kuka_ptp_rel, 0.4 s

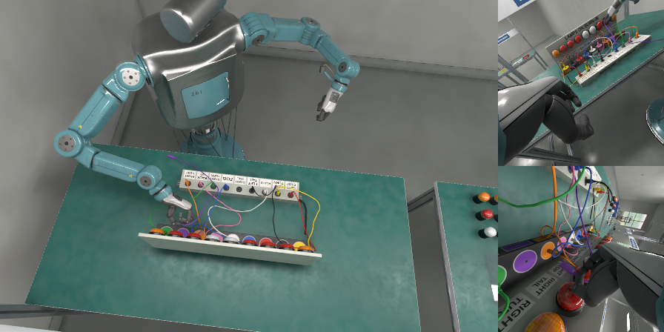R joints 44 67 -59 116 23 -38 -18, 535 -314 164, 70 -40 -59, 41 90 -12, 0, tips 19 40 106, 19 51 107, 7 45 62. L joints -7 66 18 104 100 -76 -30, 371 400 189, -17 -20 -97, -77 64 0, 10, tips 18 -29 106, 18 -65 107, 6 -44 74. Torso joints 351. Base. Camera 867 -257 1293, -35 23 -91, 49 87 3

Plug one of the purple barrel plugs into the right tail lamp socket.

R: PTP_REL {A1 -8.76, A2 -8.11, A3 2.22, A4 -6.76, A5 -19.89, A6 -1.78, A7 9.69}
R: SET_thumb({thumb_x -0.1, thumb_y -0.8, thumb_z 1.0})
R: SET_index({index_x -0.5, index_y 0.6, index_z 1.0})
L: GRIP(9.9)
